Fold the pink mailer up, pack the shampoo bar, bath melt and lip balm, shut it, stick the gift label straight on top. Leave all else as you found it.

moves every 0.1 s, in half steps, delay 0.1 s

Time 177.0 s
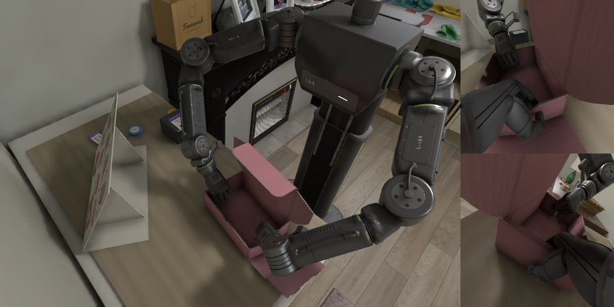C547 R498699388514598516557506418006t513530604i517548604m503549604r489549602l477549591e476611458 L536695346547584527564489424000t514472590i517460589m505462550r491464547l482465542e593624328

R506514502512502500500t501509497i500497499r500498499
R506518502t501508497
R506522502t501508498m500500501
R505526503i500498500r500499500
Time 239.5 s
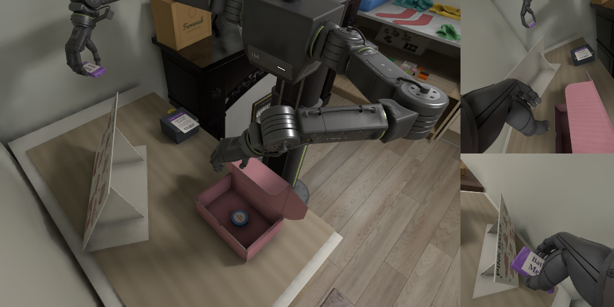C547 R403614442514599495465500406041t512512604i517566605m503566605r489566602l477567592e438580533 L503630362504599513595501469035t512485604i517437606m503436606r489436602l477435592e595588361

R647508438499444497500
R648514436499444497500
R647518438498444499500
R646522437498444499500e490502446
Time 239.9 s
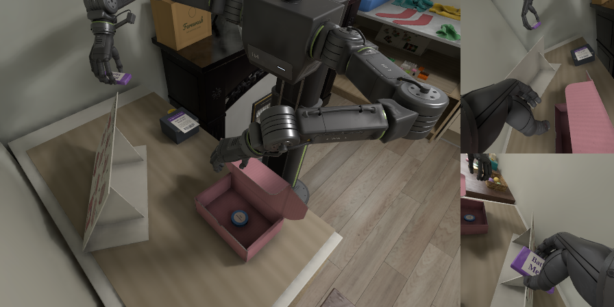C547 R422616433515599499489500401041t512512604i517566605m503566605r489566602l477567592e437579529 L503630362504599513595501469035t512485604i517437606m503436606r489436602l477435592e595588361

R644522439498446499500e491498440
R628520445499452497500e492498438
R606516457501460498500e495498442
R571510472499472497500
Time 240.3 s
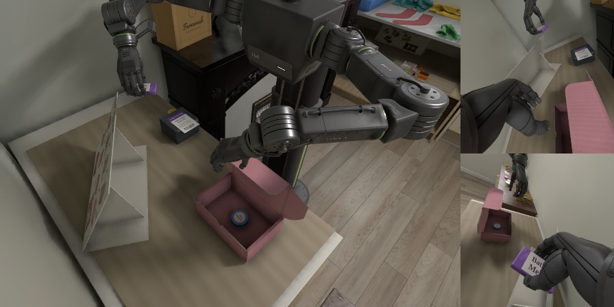C547 R442620425515599503515500401041t512512604i517566605m503566605r489566602l477567592e435579521 L503630361504599513595501469035t512485604i517437606m503436606r489436602l477435592e595588361

R540504486
hold
hold
hold
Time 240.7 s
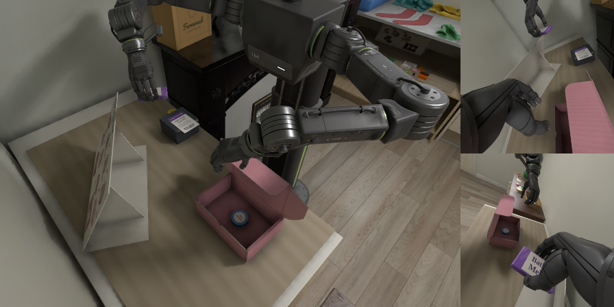C547 R447620423516599503522500402041t512512604i517566605m503566605r489566602l477567592e435579518 L503630361504599513595501469035t512485604i517437606m503436606r489436602l477435592e595588361

hold
hold
B500506500
B500517499
B499531498
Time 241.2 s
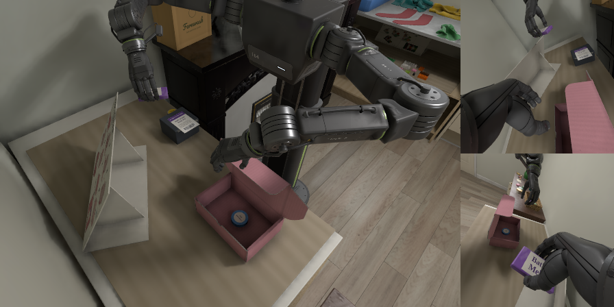C547 R447620422516599503522500402041t512512604i517566605m503566605r489566602l477567592e437579516 L503630361504599513595500469035t512485604i517437606m503436606r489436602l477435592e597588359

B499542497
R513496492501500503500 B498551496
B498557496
B498561496
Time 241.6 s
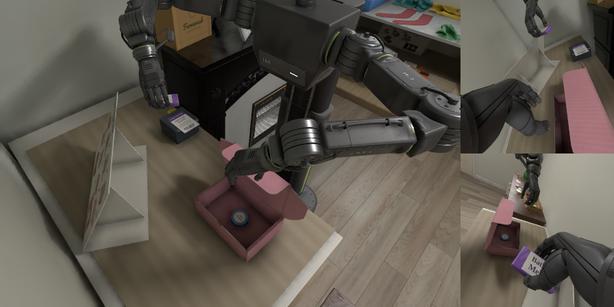C547 R460620409515599503521500402041t512512604i517566605m503566605r489566602l477567592e452579503 L515630348504599513595501469035t512485604i517437606m503436606r489436602l477435592e610588344

B499561496
B499559496
B499553497
B499546497
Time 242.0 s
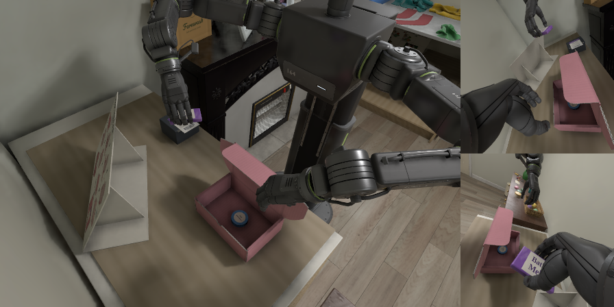C547 R477620393515599503520500402041t512512604i517566605m503566605r489566602l477567592e469579487 L531630330504599513595501467035t512485604i517437606m503436606r489436602l477435592e625588326

B499535498
B499523498
B499511499
hold
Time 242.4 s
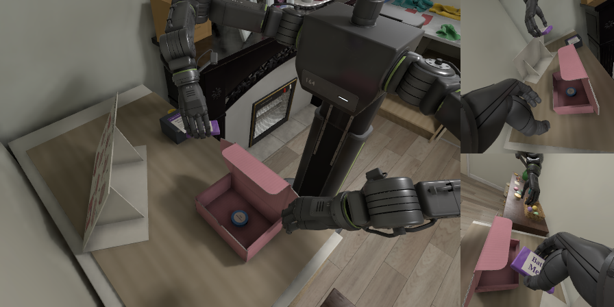C547 R486620383515599503519500402041t512512604i517566605m503566605r489566602l477567592e476579480 L540630321504599513594501467035t512485604i517437606m503436606r489436602l477435592e632588318

hold
hold
hold
hold
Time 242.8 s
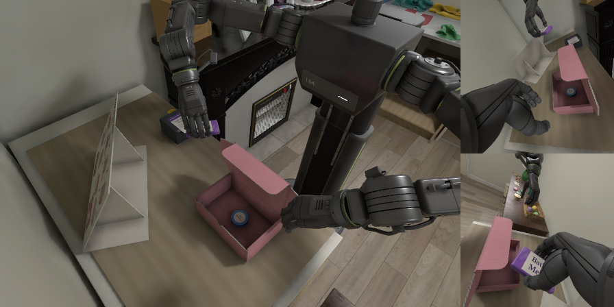C547 R485620384515599503519500402041t512512604i517566605m503566605r489566602l477567592e476579480 L539630322504599513594500467035t512485604i517437606m503436606r489436602l477435592e632588318

hold
hold
hold
R505528496500492500500
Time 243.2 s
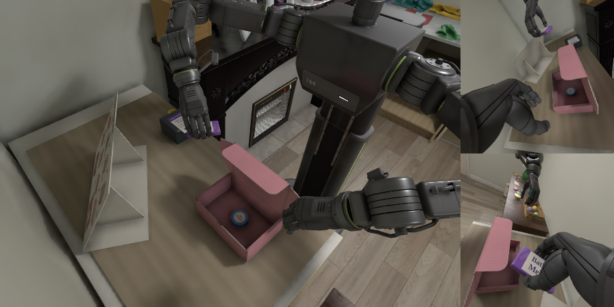C547 R486620384515599503519500402041t512512604i517566605m503566605r489566602l477567592e476579480 L540630321504599513594501467035t512485604i517437606m503436606r489436602l477435592e632588318

R511558486500482500500
R518596476500472500500
R521620468500466500500e492560442
R523638465501462498500e495568430
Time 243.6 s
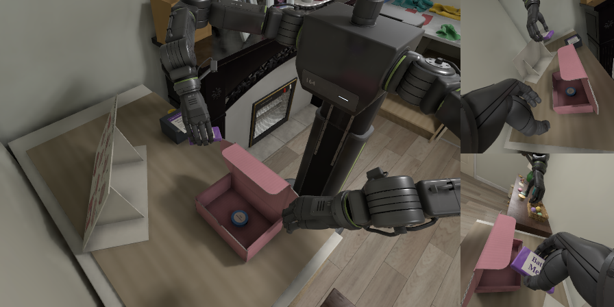C547 R487629382515599505528500404041t512512604i517566605m503566605r489566602l477567592e475585474 L540630321504599513594501467035t512485604i517437606m503436606r489436602l477435592e632588318

R524644463501460498500i501491499e499576423 Le496498500
R526646464499458497500e506582421
R526646464498458499500
R527648465498460499500
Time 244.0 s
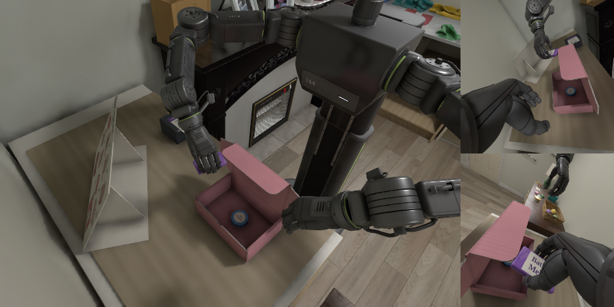C547 R490651376515598509548500412041t512512604i518566606m503566605r489566602l477567592e476597463 L539630321504599513594501467035t512485604i517437606m503436606r489436602l477435592e632588318

R525648469500462500500
R524646477500472500500e533588431
R524644489501480503500e534582443
R523634508505490508500e528564461
